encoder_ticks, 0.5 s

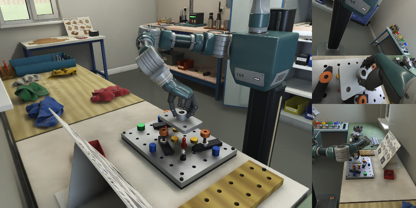R joints 102 33 -101 93 136 -80 -85, 448 -18 103, 1 0 -100, -76 65 -1, 30, tips 15 24 124, 24 69 125, 6 69 125, -10 42 56, -22 42 51. Torso joints 595. Base. Camera 965 539 484, -54 -74 -41, -80 60 -4
3205,2426,900,3110,3594,1134,1076,30,15,24,124,24,69,125,6,69,125,-10,42,56,-22,42,51,595,0,0,2048

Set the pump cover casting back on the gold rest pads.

3185,2427,885,3112,3579,1158,1060,15,18,54,113,22,52,120,6,56,120,-10,42,56,-22,41,52,594,0,0,2048
